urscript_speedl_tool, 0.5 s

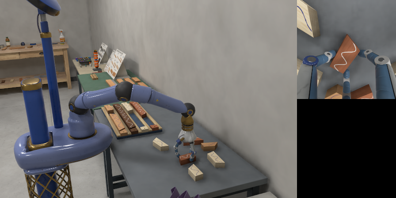R 176 778 1375, 0 100 0, -43 0 90, 66, tips 0 -40 148, 36 21 147, -36 21 148. Base. Camera 807, -1 32 95, 100 3 0

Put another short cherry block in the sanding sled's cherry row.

speedl(in_tool([0.000, 0.000, -0.003, 0.00, 0.00, 0.00]), a=5)
rq_move(174)
set_thumb([0.000, 0.008, 0.005])
set_index([-0.006, -0.007, 0.006])
set_middle([0.007, -0.006, 0.003])
set_base([0.000, 0.000, 0.000])
